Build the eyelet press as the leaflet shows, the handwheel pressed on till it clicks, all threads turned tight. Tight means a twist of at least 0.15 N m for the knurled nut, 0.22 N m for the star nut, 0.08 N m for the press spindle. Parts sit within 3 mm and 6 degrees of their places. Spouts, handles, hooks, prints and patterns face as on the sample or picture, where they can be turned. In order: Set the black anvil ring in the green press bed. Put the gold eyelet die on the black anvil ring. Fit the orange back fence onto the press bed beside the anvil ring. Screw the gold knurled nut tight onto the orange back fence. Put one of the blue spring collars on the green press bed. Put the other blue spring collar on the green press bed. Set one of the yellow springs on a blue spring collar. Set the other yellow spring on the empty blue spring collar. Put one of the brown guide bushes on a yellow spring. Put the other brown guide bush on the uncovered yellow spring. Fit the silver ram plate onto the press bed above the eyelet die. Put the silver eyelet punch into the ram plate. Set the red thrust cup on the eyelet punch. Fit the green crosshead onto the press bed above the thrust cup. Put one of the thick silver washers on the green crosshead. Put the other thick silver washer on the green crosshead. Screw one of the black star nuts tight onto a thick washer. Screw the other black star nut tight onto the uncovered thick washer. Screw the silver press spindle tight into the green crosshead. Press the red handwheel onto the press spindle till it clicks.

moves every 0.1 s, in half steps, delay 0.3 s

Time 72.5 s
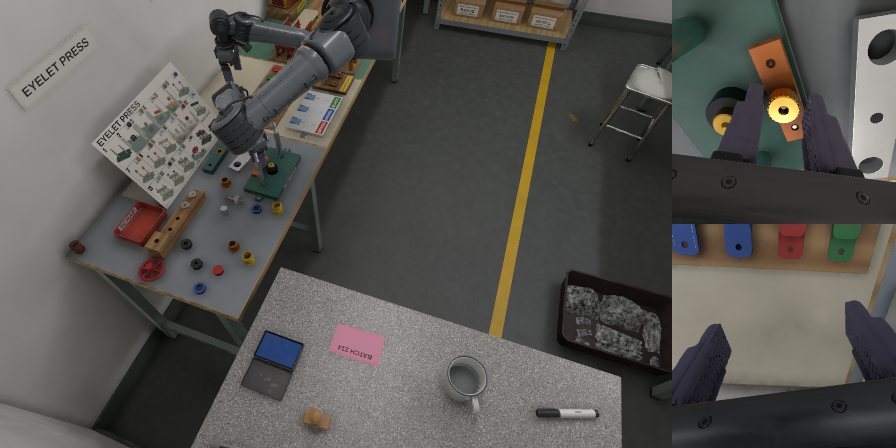C556 R390750597500600500488500401094e477720602 L420770503500600500422500562033e433671437

hold
hold
L500500500500500500500
hold
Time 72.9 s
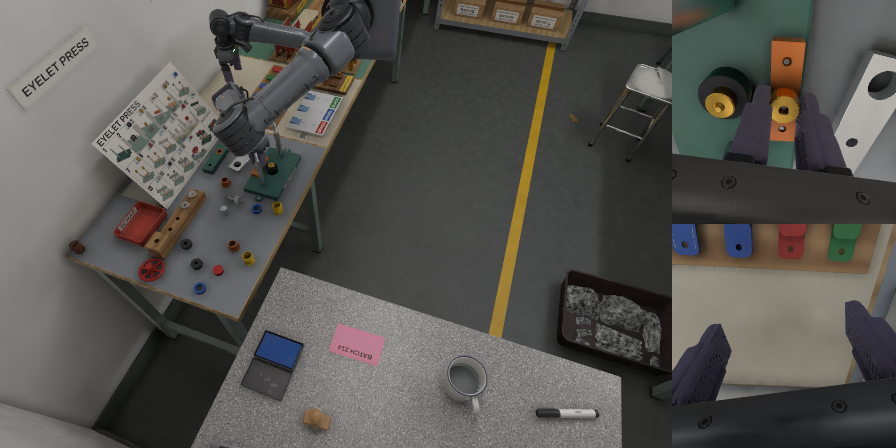C556 R390750597500600500488500401094e477720602 L420770503500600500411500546023e433671437

L500500500500500500490
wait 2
L500500500500546500500
L500500500500592500500
L500500500500608500500
L500500500500610500500e489484506
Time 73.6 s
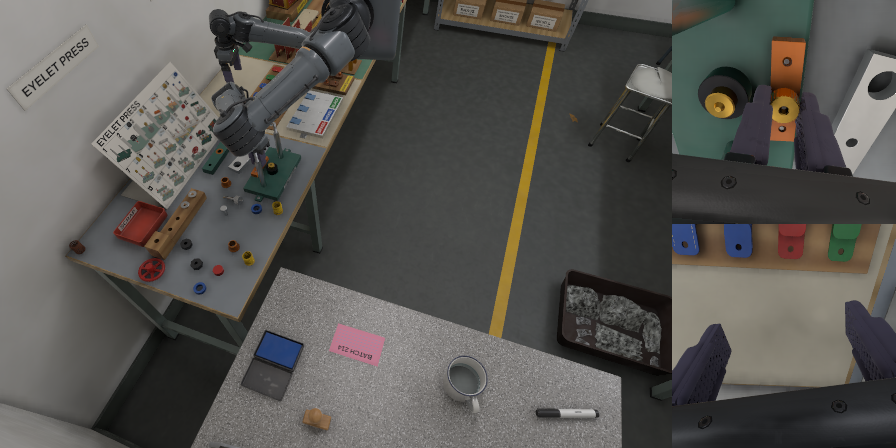C556 R390750597500600500488500401094e477720602 L420770503500600500414500550022e433670437

L500500500500608500500
L500500500500608500500
L500500500500610500500
L500500500500610500500e489482506
